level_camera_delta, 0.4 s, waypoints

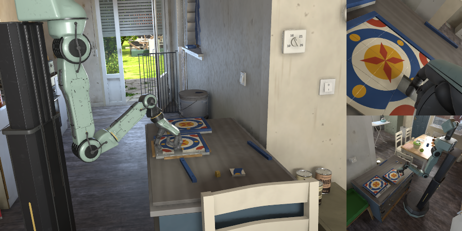R -55 574 1420, -18 98 -2, 98 18 10, 36, tips 20 18 137, 20 95 139, 8 52 84, -14 49 74. Base. Camera 617, -1 27 96, 100 5 0

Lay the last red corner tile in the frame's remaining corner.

R481499498500500500501t500500500i500500500m500500503r500500503 B500500500
